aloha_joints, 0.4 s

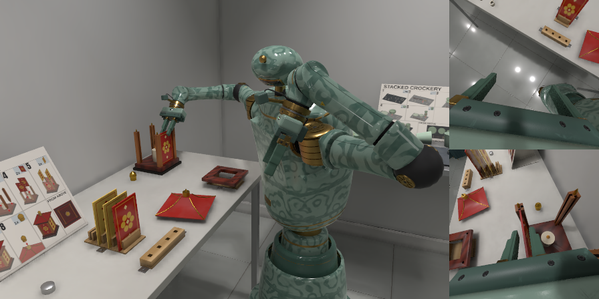R joints 98 100 -83 98 -71 74 -81, 468 -478 177, 47 54 -69, 75 -66 0, 22. L joints 89 105 -21 139 -106 127 -23, 306 374 329, 43 0 -90, -32 -93 -15, 110. Torso joints 215. Base. Camera 604 1119 649, -23 -91 -33, -97 26 -2
[1.556, 1.825, -0.364, 2.420, -1.850, 2.212, -0.402, 1.00, 1.712, 1.741, -1.456, 1.714, -1.244, 1.300, -1.407, 0.20, 0.215, 0.000, 0.000, 0.000]

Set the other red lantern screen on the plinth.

[1.556, 1.825, -0.364, 2.420, -1.850, 2.212, -0.402, 1.00, 1.714, 1.744, -1.321, 1.897, -1.385, 1.318, -1.114, 0.20, 0.215, 0.000, 0.000, 0.000]
